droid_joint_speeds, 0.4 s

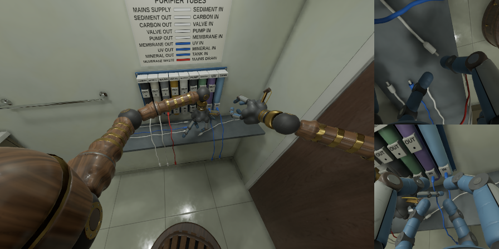R joints 60 90 -98 128 23 -37 -130, 760 -106 1159, 78 50 -36, -9 -49 -87, 40, tips 0 -30 179, 30 0 179, 0 30 179, -30 0 179. L joints 28 72 -81 84 71 -96 106, 756 98 929, 0 0 -100, -60 -80 0, 25, tips 0 22 179, 145 0 158, 0 -22 178, -146 0 158. Torso joints 338. Base. Head 15 44. Camera 117 20 1586, 69 19 -70, 26 -97 0

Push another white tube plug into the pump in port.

[0.00, 0.00, 0.00, 0.00, 0.00, 0.00, 0.00, 0.80, 0.000, 0.000, 0.000, 0.000, 0.000, 0.000, 0.000, 0.000, 0.000, 0.000, 0.000, 0.000, 0.00, -0.01, 0.00, -0.01, -0.01, 0.01, -0.01, 0.88, 0.000, 0.000, 0.000, 0.003, 0.001, -0.006, 0.000, 0.000, 0.000, 0.000, 0.000, 0.000, 0.000, 0.000, 0.000, 0.000, 0.00, 0.00]
